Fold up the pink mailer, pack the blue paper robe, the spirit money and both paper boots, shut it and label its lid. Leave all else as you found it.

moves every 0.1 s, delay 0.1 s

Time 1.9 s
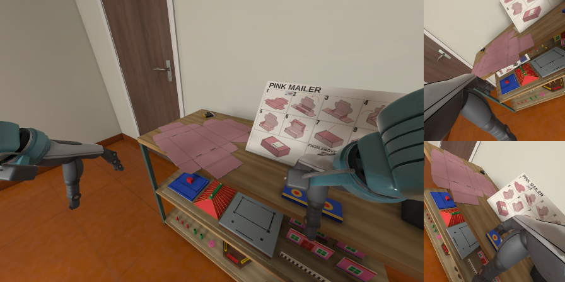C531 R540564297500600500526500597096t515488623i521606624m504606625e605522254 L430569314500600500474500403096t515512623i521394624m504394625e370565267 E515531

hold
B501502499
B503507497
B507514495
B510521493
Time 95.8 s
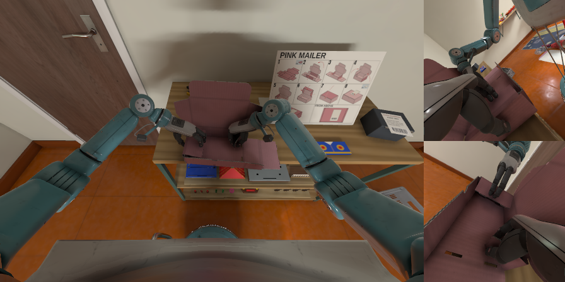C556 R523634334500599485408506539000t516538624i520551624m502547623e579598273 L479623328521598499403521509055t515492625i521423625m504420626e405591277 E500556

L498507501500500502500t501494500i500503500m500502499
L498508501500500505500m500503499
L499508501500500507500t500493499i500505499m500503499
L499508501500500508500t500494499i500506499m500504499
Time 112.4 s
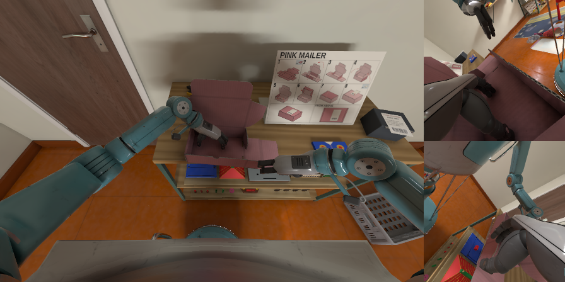C556 R547615295492596525401489511050t515515624i521579626m504580625e619583230 L497634333501600501401501510085t515505624i521404625m505407624e425589287 E500556

Lm499495502
R501511502501499498500 Lm499494502
R503531503503499495500 Lt500496500
R505542506504499495500 L498512499m498493501
R505539512504498496500 Lm498493501
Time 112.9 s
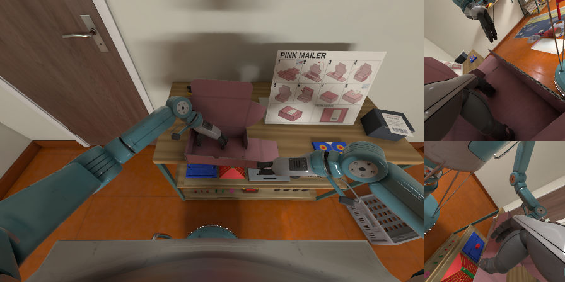C556 R547621296495596527401492510050t515515624i521579626m504580625e618584229 L497634333502600501401502510084t515504624i521404625m505406625e424589287 E500556

R506528520503494497500 Lt500496501
R507514528501490498500e492508524 Lt500496501m498493502
R505505532499486500500e491507533 Lm498492502
R501501532498483502500e489507539
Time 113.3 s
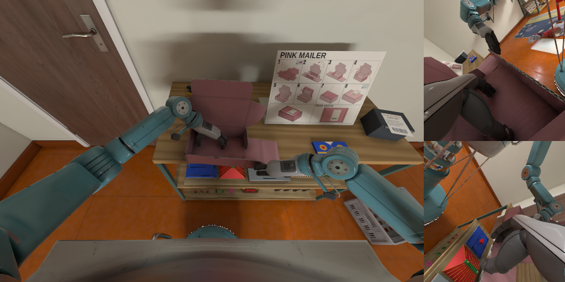C556 R550633304497595531400497501050t515515624i521579626m504580625e615588233 L497634333502600501401501510084t515504624i521404625m505405625e424589287 E500556

R496500531495485502500 Lt500495501
R491499530491489501500m500499500 Lm498491501
R486499526488496499500
R484500519485504498500 Lm498490501
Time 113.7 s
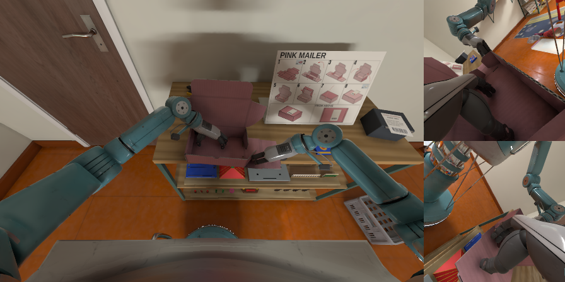C556 R547633317489597520402493479049t515515624i521579626m504579625e606592255 L497634333502600501401502510084t515503624i521404625m504405625e424589287 E500556

R484501512484510497500 Lt500495501
R484501509486513497500
R484501506487514497500 Lm498489500
R482501504488515497500m500501500
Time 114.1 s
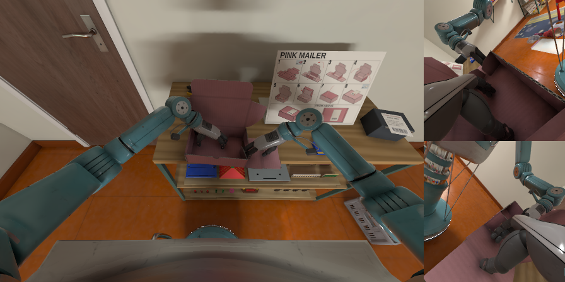C556 R542633321493600502401494492049t515515624i521579626m504579625e600593263 L497634333502600501401502510084t515503624i521404625m504405626e424589287 E500556

R479501500489514497500 Lm497489500
R473501495490512497500
R471501491492507497500
R475501488496501499500
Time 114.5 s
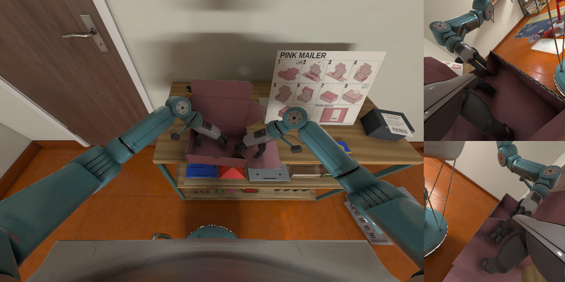C556 R531633319497599485401499514050t515515624i521579626m504579625e593595267 L497634333502600501401501510085t515503624i521404625m504402625e424589287 E500556

R484501490
R493501495500499500500 Lm499493501
hold
hold
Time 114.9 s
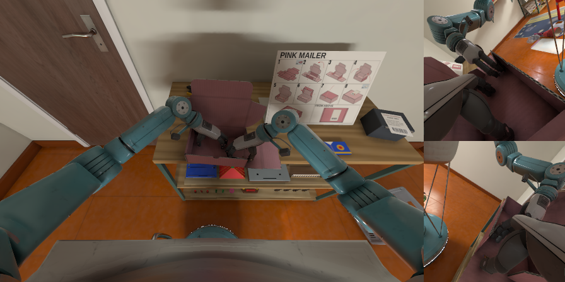C556 R525633316498599483401500514049t515515624i521579626m504579625e591596267 L497634333502600501401501510085t515503624i521404625m503402625e424589287 E500556

R503501503 Lt499495501m499494501
R507501506i500501500
R516501510502499500500 Lm499495500
R528501514506498500500
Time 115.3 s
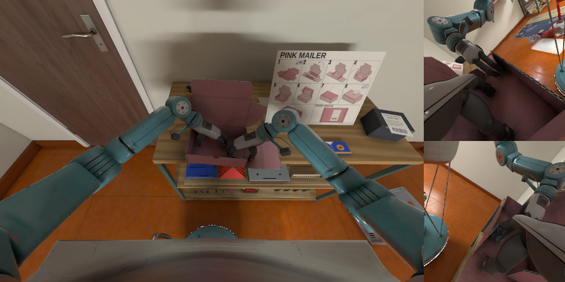C556 R527633317498599483401500513050t515515624i521579626m504579625e592596267 L497634333502600501401502510085t515503625i521404625m504402625e424589287 E500556

R537501510509497501500 Lt499497500i500501500m500496500
R540500501511496501500 Lt500494501i500504501m500500501
R534490495510496504500 Lt500490501i500506501m500503501
R523473495506498508500 Lt500490501
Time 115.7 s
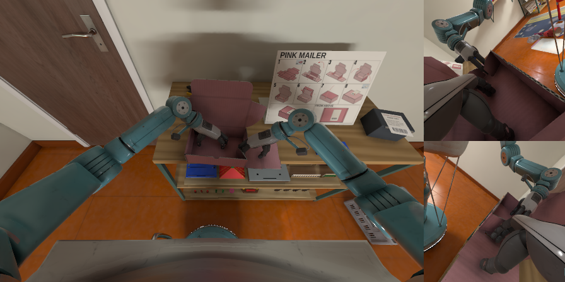C556 R540633320497600495400498509050t515515624i521580626m504579625e600593262 L497634333501600501401501510085t516504624i521405625m504402625e424589287 E500556

R515462495504501511500 Lt500491501i500502500
R511461493505504513500 Lt500492501
R516472486507507512500 Lt500493501i500501500m500501500
R525488477509508509500 Lt500495501i500499500
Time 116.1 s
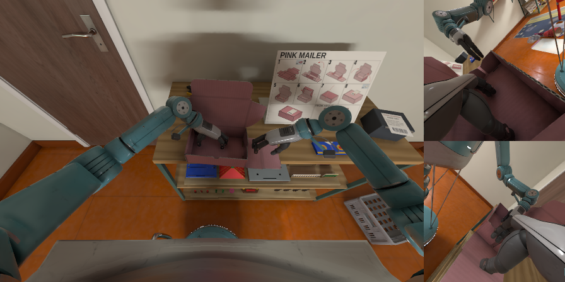C556 R547619317483598505402482509050t515515624i521580626m504579625e609589254 L497634333502600501401501510084t516504624i521407626m504403625e424589287 E500556

R530500472512509507500 Lt500496501
R527507472514509507500 Li500498500
R522509475513508505500 Lm500500501
R513507486507505503500e499496464 Lt500497500
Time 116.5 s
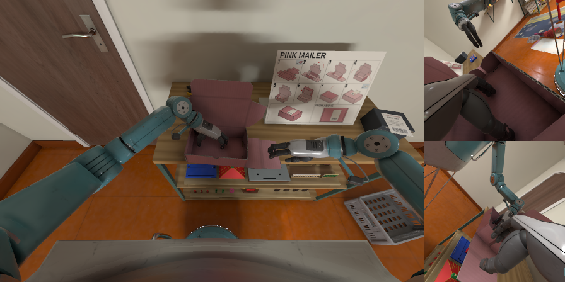C556 R558616307473593524407468517050t515515624i521580626m504579625e618584228 L497634333501600501401501510085t516504624i521407626m504403625e424589287 E500556

R505504496 Lt500496501i500499500m500501501
Lt500494501i500501500
R500501501 Lt500495501i500499500
Lt500494501i500499500
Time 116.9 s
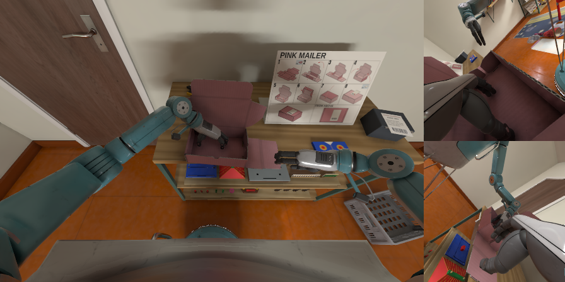C556 R561618303472591532408465519050t515515624i521580626m504579625e618583219 L497634333501600501401501510084t516504624i521407626m504403625e424589287 E500556

Lt500493501i500501500
Lm500502501
R500502502 Lt500492501
hold
Lt500493501
Lt500494500i500499500m500501500
hold
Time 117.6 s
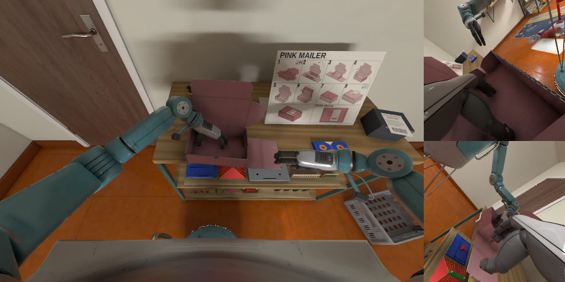C556 R561618304472591531408465519050t515515624i521580626m504579625e618583220 L497634333502600501401501510084t516504624i521407626m504403625e424589287 E500556

Lt499496501
R502507496504503501500 Li500499500
R504516488511506503500 Li500498500
R503523482515508505500 Lt499497500m500501501
